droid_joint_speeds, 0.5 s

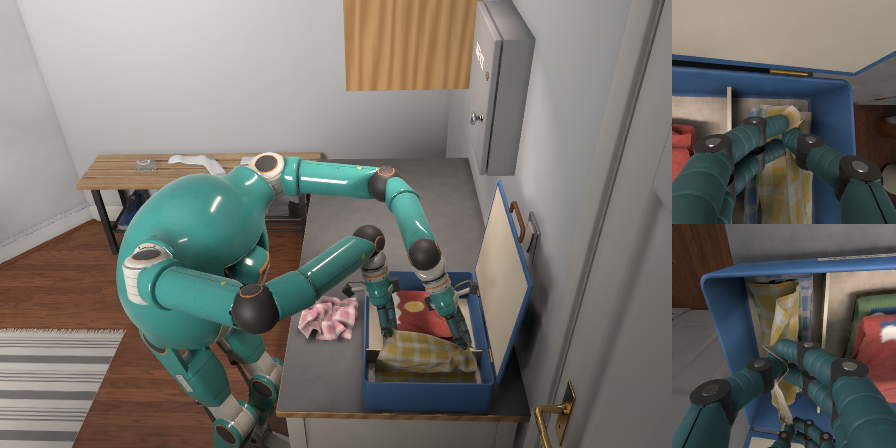R joints 119 37 -80 88 87 -89 -38, 541 1 167, 25 -8 -96, -41 90 -18, 0, tips 0 -6 146, 12 1 146, -12 5 147. L joints 105 44 -73 75 -110 68 -6, 698 73 130, 49 -11 -86, 34 -89 31, 0, tips 0 7 146, 12 -4 147, -12 -5 147. Torso joints 423. Base. Camera 940 -883 1187, -41 69 -59, 88 48 -4

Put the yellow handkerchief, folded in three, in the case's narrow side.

[-0.01, -0.01, -0.11, 0.02, -0.14, -0.04, 0.02, 1.00, 0.000, 0.000, 0.000, 0.000, 0.000, 0.000, 0.000, 0.000, 0.000, -0.10, -0.02, 0.04, 0.00, -0.07, -0.23, 0.04, 1.00, 0.000, 0.000, 0.000, 0.000, 0.000, 0.000, 0.000, 0.000, 0.000, 0.000, 0.000, 0.000, 0.000]
